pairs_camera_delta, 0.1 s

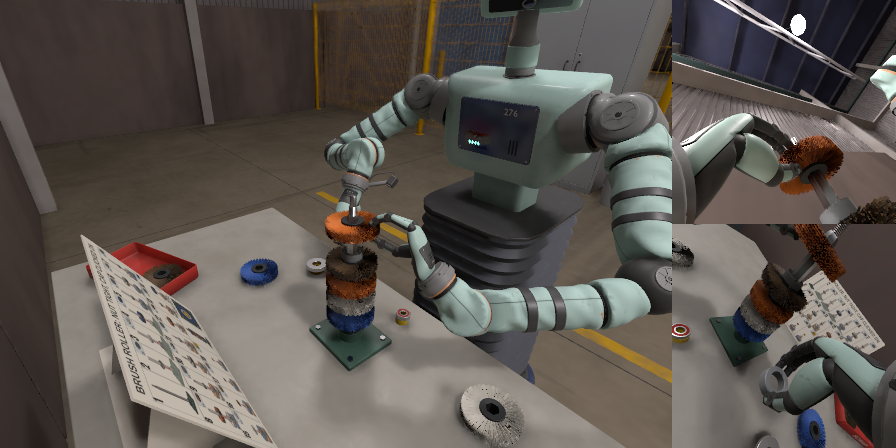R 26 32 855, -1 89 46, -54 38 -75, 32, tips 12 16 104, 20 61 105, 5 61 105. L 71 12 634, -86 -24 45, 0 88 47, 17, tips 12 -23 104, 20 -53 105, 6 -54 105. Base. Camera 585, 0 -89 -46

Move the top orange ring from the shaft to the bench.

R: position x=+3 y=+45 z=+45 rotation rx=+0.1 ry=-0.8 rz=-0.7 grip=-15 thumb thumb_x=+2 thumb_y=+25 thumb_z=-8 index index_x=-1 index_y=-13 index_z=-3 middle middle_x=-1 middle_y=-12 middle_z=-4 | L: position x=+0 y=+0 z=+0 rotation rx=+0.0 ry=+0.0 rz=+0.0 grip=-15 thumb thumb_x=+2 thumb_y=-23 thumb_z=-8 index index_x=-2 index_y=+12 index_z=-4 middle middle_x=-1 middle_y=+11 middle_z=-5 | base forward=+0 left=+0 turn_left=+0.0
